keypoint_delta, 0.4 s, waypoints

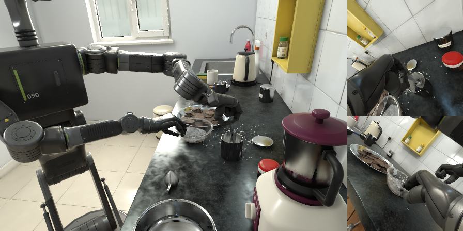R -10 451 793, 53 82 24, 74 -58 34, 0, tips 16 41 124, 22 54 125, 5 56 125, -11 62 121, -27 53 109. L 178 365 685, 24 97 7, -90 25 -37, 0, tips 18 -39 106, 19 -52 107, 6 -45 62, -10 -43 56, -22 -42 51. Camera 1410, -3 42 91, 100 6 0

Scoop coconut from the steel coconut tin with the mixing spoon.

R500500500497503499503498502t506523490i497478489m500495498r500497499l500500500 L471508491501501501501501501t500496498i501505497m500501501r500500500l501501501
